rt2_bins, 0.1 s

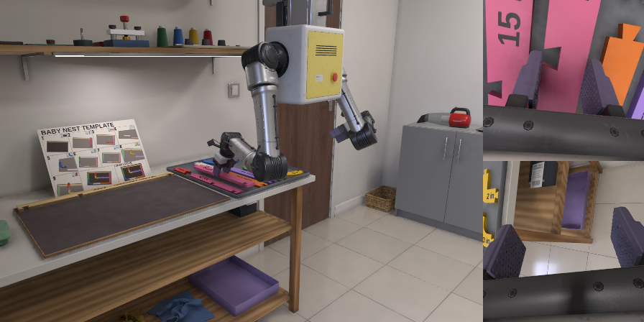R 107 -497 129, 74 38 -56, 14 -90 -42, 94. L 324 160 47, 45 -6 -89, -12 -99 1, 44. Base. Camera -791 1260 513, 65 -72 -26, -75 -67 -1

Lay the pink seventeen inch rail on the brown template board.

0 128 128 128 128 128 128 0 130 145 133 125 130 126 163 128 128 128
